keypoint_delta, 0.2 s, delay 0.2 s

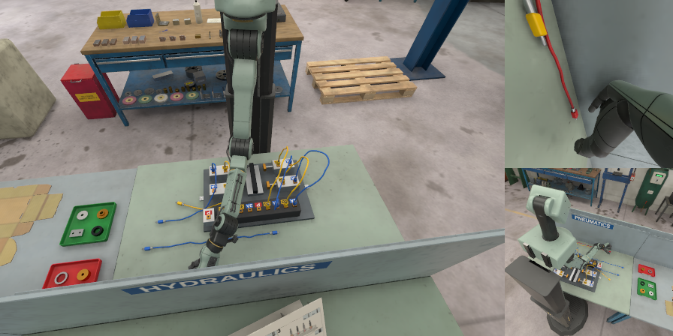R -242 979 226, -73 67 -12, 13 -4 -99, 44, tips 19 13 149, 19 99 150, 8 53 89, -13 48 79. Base. Camera 1033, -1 79 62, 100 1 0

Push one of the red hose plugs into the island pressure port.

R499522500501499506501499497t500499500i500500500m500500500r500500500 B500500500
